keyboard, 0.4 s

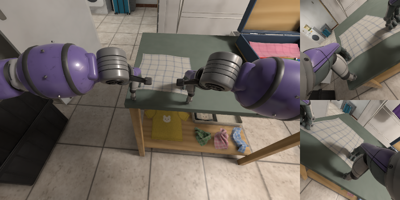R 144 380 328, 1 100 0, 3 0 100, 57, tips 15 11 125, 21 83 125, 4 83 125, -13 83 122. L -56 379 344, 0 100 1, -14 1 -99, 57, tips 15 -11 124, 21 -82 125, 4 -84 126, -13 -84 122. Base. Head 5 52. Camera 395, 0 79 62, 100 0 0

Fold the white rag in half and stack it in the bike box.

R> a1 s8 x2 middle 1 1 0 L> s9 x1 index 0 -3 0 middle 1 0 0
